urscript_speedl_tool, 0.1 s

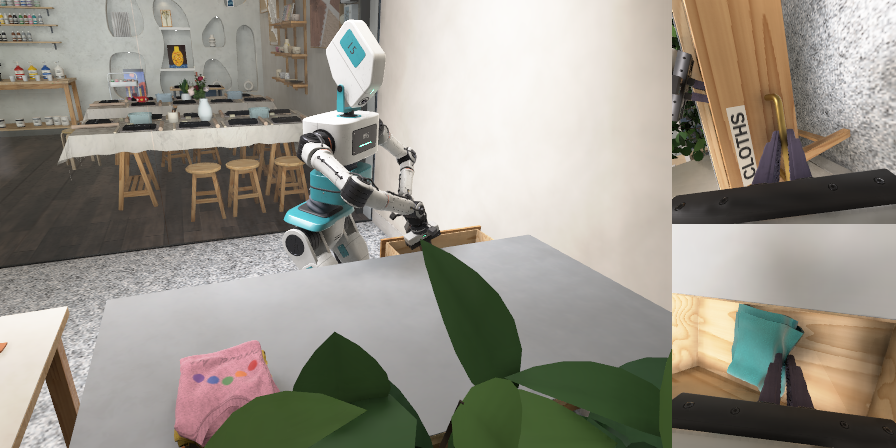R 376 807 1536, 35 93 12, -88 37 -30, 8. L 389 820 1701, 27 53 -80, -18 85 50, 12. Base. Camera 1478, 0 38 92, 100 0 0

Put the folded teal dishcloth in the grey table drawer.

speedl(in_tool([0.004, 0.038, 0.029, -0.10, -0.01, 0.01]), a=5) # right
rq_move(246) # right
speedl(in_tool([0.000, 0.000, 0.000, 0.00, 0.00, 0.00]), a=5) # left
rq_move(255) # left
set_base([0.000, 0.000, 0.00])
